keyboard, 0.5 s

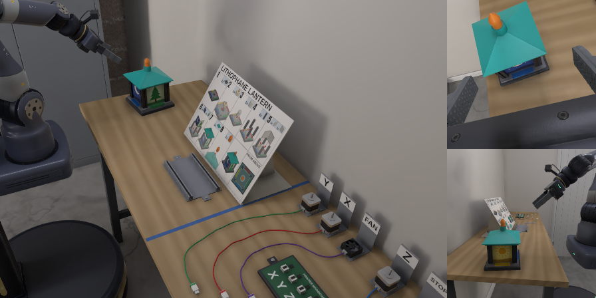R -369 587 1342, 63 68 38, 51 1 -86, 110. Base. Camera 850, 3 59 80, 100 -5 0

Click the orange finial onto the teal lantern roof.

esc
